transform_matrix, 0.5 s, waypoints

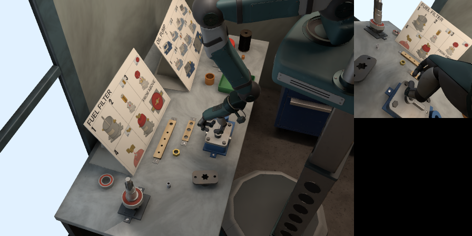R 308 190 109, -7 17 -98, 94 33 -1, 7, tips 17 31 106, 18 62 107, 7 44 74. Camera -69 938 1207, 37 -52 -77, -83 -56 -2
matrix: -0.322 0.944 -0.071 0.308 0.929 0.329 0.167 0.190 0.181 -0.012 -0.983 0.109; gripper: 0.007; thumb: 0.017 0.031 0.106; index: 0.018 0.062 0.107; middle: 0.007 0.044 0.074

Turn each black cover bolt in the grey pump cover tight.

matrix: -0.741 0.650 0.169 0.284 0.651 0.757 -0.057 0.181 -0.165 0.068 -0.984 0.090; thumb: 0.017 0.031 0.107; index: 0.018 0.063 0.108; middle: 0.006 0.044 0.075
